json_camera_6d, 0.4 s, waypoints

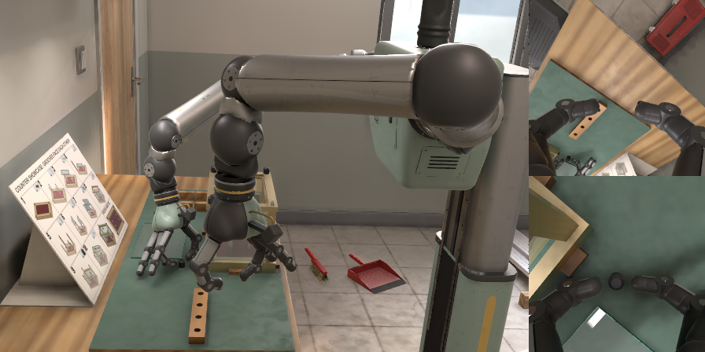R -196 208 1346, 22 98 5, -67 18 -72, 27, tips 0 -24 129, 23 102 129, 0 21 131, -23 103 129. L -51 166 873, -5 94 32, -78 16 -60, 34, tips 0 27 129, 23 -102 129, 0 -25 131, -23 -100 131. Base. Camera 656, 5 -95 -32
{"right": {"position": [-0.196, 0.208, 1.346], "rotation": [0.712, -0.123, -0.691, -0.668, 0.185, -0.721], "gripper": 0.027, "thumb": [0.000, -0.024, 0.129], "index": [0.023, 0.102, 0.129], "middle": [0.000, 0.021, 0.131], "ring": [-0.023, 0.103, 0.129]}, "left": {"position": [-0.051, 0.166, 0.873], "rotation": [0.621, 0.284, -0.731, -0.782, 0.165, -0.601], "gripper": 0.034, "thumb": [0.000, 0.027, 0.129], "index": [0.023, -0.102, 0.129], "middle": [0.000, -0.025, 0.131], "ring": [-0.023, -0.100, 0.131]}, "base": [0.000, 0.000, 0.000]}

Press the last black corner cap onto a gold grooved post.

{"right": {"position": [-0.196, 0.211, 1.346], "rotation": [0.713, -0.122, -0.691, -0.668, 0.184, -0.721], "gripper": 0.023, "thumb": [0.000, -0.020, 0.129], "index": [0.023, 0.102, 0.129], "middle": [0.000, 0.018, 0.131], "ring": [-0.023, 0.102, 0.129]}, "left": {"position": [-0.051, 0.166, 0.873], "rotation": [0.621, 0.284, -0.731, -0.782, 0.164, -0.601], "gripper": 0.034, "thumb": [0.000, 0.027, 0.129], "index": [0.023, -0.102, 0.129], "middle": [0.000, -0.025, 0.131], "ring": [-0.023, -0.104, 0.128]}, "base": [0.000, 0.000, 0.000]}
